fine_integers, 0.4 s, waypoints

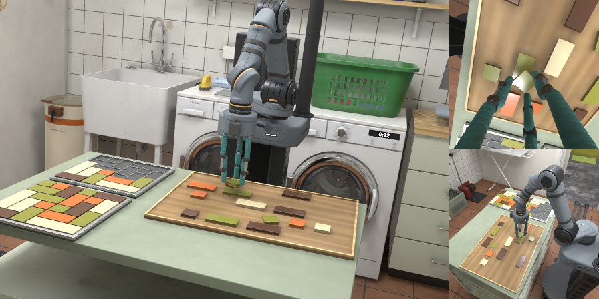R 450 69 64, -1 1 -100, 43 90 0, 48. Camera 1891 456 573, -92 -27 -27, -31 95 9
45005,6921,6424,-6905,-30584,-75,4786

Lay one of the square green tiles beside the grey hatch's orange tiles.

46750,-8003,6422,-4148,-31085,-99,3820
